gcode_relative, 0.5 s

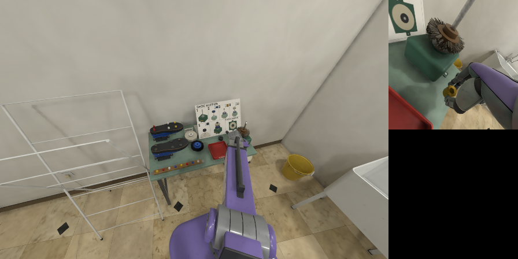R 505 -395 64, 0 0 -100, 7 -100 0, 20, tips 16 28 122, 23 64 123, 6 63 123, -8 29 64, -17 31 57. Base. Camera 33 143 881, 67 -23 -70, -33 -95 0

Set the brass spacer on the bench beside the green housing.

G91 G1 X-0.7 Y0.3 Z-35.2 A0.0 B0.0 C0.0 S5.2
M100 (thumb) -0.4 0.4 0.4
M100 (index) 0.4 -1.4 -0.9
M100 (middle) -0.5 0.1 0.4
